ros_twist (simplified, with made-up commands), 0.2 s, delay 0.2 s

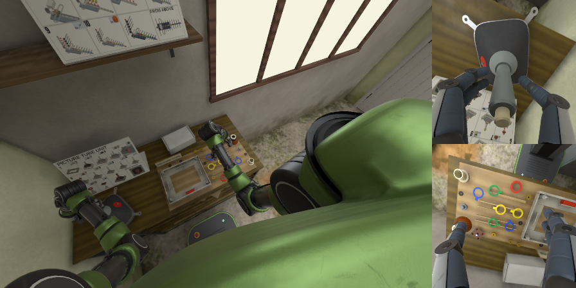R 460 -249 1055, -14 -6 -99, -35 94 0, 126, tips 0 -75 146, 12 74 147, -12 74 147. L 449 495 998, 0 0 -100, -29 96 0, 50, tips 0 34 145, 12 -33 147, -12 -33 147. Base. Camera 95 -29 1808, 47 -23 -85, -43 -90 0

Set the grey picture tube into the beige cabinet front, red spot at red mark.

right_twist: {linear: {x: 0.000, y: 0.000, z: 0.000}, angular: {x: 0.00, y: 0.00, z: 0.00}}
right_gripper: {position: 0.126}
right_thumb: {thumb_x: 0.000, thumb_y: 0.000, thumb_z: 0.000}
right_index: {index_x: 0.000, index_y: 0.000, index_z: 0.000}
right_middle: {middle_x: 0.000, middle_y: 0.000, middle_z: 0.000}
left_twist: {linear: {x: 0.000, y: 0.000, z: 0.000}, angular: {x: 0.00, y: 0.00, z: 0.00}}
left_gripper: {position: 0.041}
left_thumb: {thumb_x: 0.000, thumb_y: -0.010, thumb_z: 0.000}
left_index: {index_x: 0.000, index_y: 0.013, index_z: 0.000}
left_middle: {middle_x: 0.000, middle_y: 0.013, middle_z: 0.000}
cmd_vel: {linear: {x: 0.000, y: 0.000}, angular: {z: 0.00}}
